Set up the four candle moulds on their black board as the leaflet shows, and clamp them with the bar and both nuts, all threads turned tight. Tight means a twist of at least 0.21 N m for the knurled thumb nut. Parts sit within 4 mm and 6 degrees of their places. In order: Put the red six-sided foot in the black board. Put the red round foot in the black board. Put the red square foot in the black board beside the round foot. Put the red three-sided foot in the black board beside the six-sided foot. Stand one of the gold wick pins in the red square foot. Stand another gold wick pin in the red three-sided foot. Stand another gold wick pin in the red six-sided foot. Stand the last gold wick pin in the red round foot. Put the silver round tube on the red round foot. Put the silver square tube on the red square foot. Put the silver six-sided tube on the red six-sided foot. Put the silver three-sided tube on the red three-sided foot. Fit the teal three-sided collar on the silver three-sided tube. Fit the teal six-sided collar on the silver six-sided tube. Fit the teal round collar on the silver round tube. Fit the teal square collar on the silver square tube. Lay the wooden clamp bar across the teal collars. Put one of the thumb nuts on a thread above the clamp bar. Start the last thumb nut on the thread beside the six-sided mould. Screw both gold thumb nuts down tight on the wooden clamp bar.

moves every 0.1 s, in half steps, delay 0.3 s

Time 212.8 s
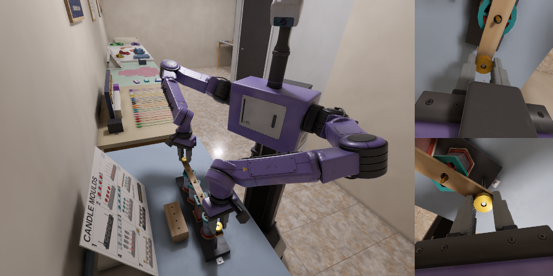C532 R482650439500600501420500560029e458568514 L516650352500600500596500528027e597575348

R499500496500648500500 L502500500500646500500
R499500496500648500500 L502500500500646500500
R499500496500648500500 L502500500500646500500e506534497
R500500498500648500500 L502500500500646500500
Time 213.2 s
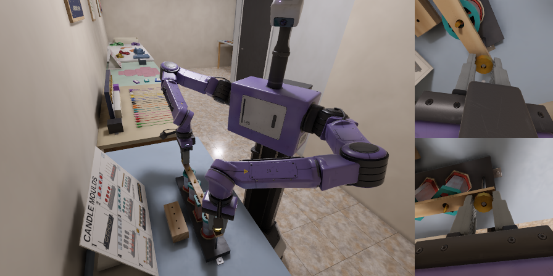C532 R482650438501600500485500599029e457570515 L516650352500600500588500452027e599581347

R500500498500644500500e498516502 L502500500500642500500e504538497
R500500498500632500500 L502500500498630500500
R500500498500612500500 L502500498498612500500
R500500498500576500500 L502500498498576500500
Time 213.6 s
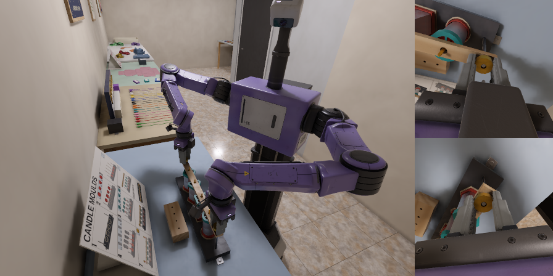C532 R482650438501600500552500586029e457573515 L516650352500600500538500407027e599585347

R500500498500542500500
hold
L502500498500506500500
hold
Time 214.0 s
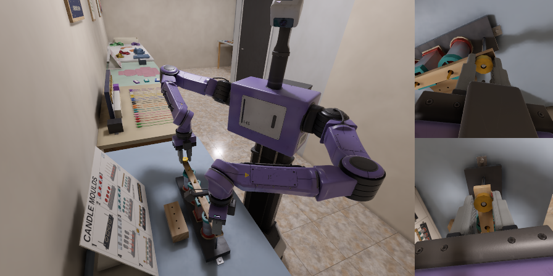C532 R482650438500600499592500539029e457574516 L516650352500600500476500403027e599589346

hold
hold
R500500500500472500510 L502500498500470500512e502498500
R500500500500442500500 L502500498500440500500
